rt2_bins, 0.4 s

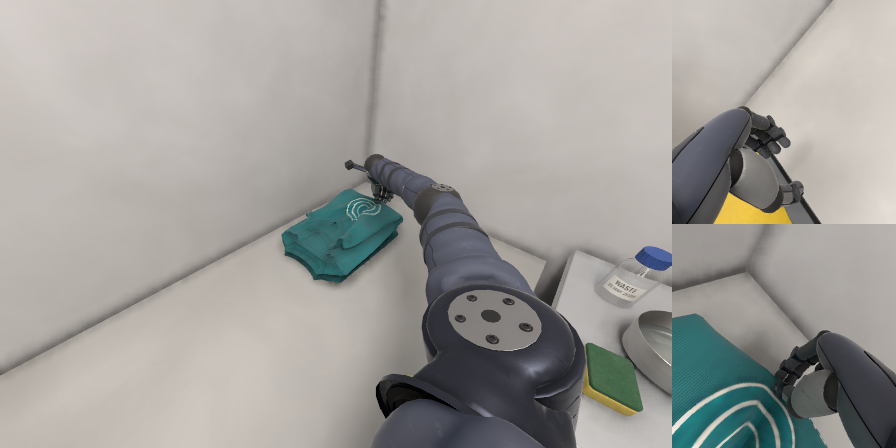R 529 -776 883, 1 -2 -100, 22 -97 2, 0, tips 16 48 121, 20 62 125, 4 60 125, -13 55 122, -27 57 110. L 378 371 983, 0 0 -100, -94 35 0, 43, tips 15 -18 124, 21 -75 125, 4 -76 125, -12 -76 122, -28 -78 110. Base. Head -48 38. Camera 108 -64 1402, 53 -59 -62, -74 -67 0

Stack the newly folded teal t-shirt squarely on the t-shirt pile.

0 130 122 133 110 126 135 217 124 94 143 129 146 135 128 137 132 128 134 128 128 134 128 128 128 128 128 128 128 141 128 128 128 128 128 128 128 128 128 128 128 128 128 128 128 128 128 128 128 128
